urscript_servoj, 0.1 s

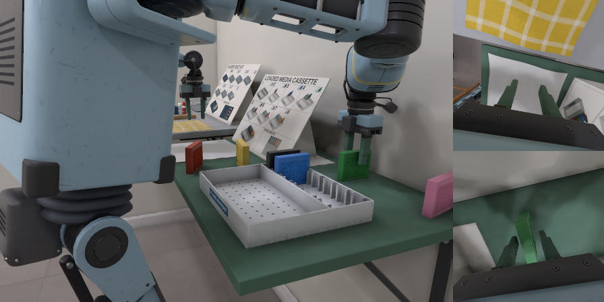R joints 88 39 -99 72 -93 71 -123, 541 -301 62, 0 1 -100, -39 -92 -1, 43. L joints 80 50 -80 91 -102 85 -75, 490 312 114, 0 -1 -100, 91 -42 0, 44. Torso joints 508. Base. Camera -276 -643 308, 67 69 -27, 71 -70 -1
servoj([1.5336, 0.6859, -1.7266, 1.2502, -1.6264, 1.2391, -2.1544]) # right
rq_move(154) # right
servoj([1.3990, 0.8708, -1.3989, 1.5805, -1.7854, 1.4761, -1.3017]) # left
rq_move(154) # left
set_torso([0.508])
set_base([0.000, 0.000, 0.0000])

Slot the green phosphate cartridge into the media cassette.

servoj([1.5333, 0.6852, -1.7261, 1.2493, -1.6265, 1.2395, -2.1546]) # right
rq_move(247) # right
